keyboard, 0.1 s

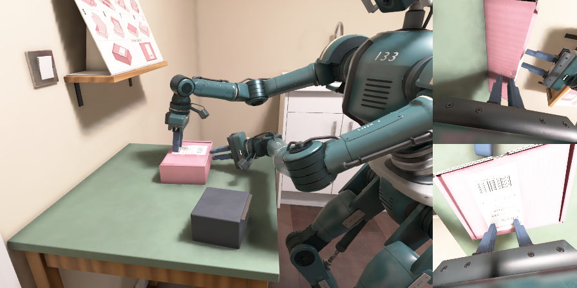R -142 358 883, -15 99 1, -10 0 -99, 37. L -13 386 867, -86 31 40, -28 -95 14, 13. Base. Camera 1217, -1 37 93, 100 2 0

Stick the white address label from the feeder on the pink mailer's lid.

R> d11 s1
